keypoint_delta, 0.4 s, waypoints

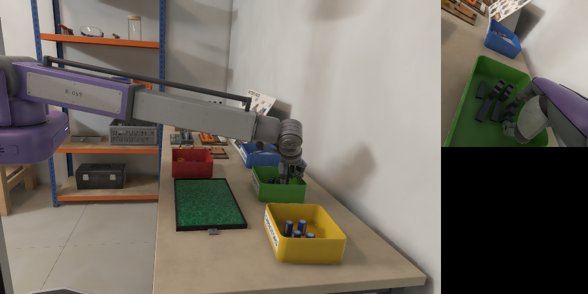R 238 381 885, 0 100 0, 43 0 90, 19, tips 15 20 122, 14 74 123, 7 33 70, -8 28 65, -17 31 56. Base. Camera 417, 2 28 96, 100 -6 0

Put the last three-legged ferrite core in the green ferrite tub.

R499493500499500495503500504t500496499i500505500m500500501r500500501l500500500 B500500500
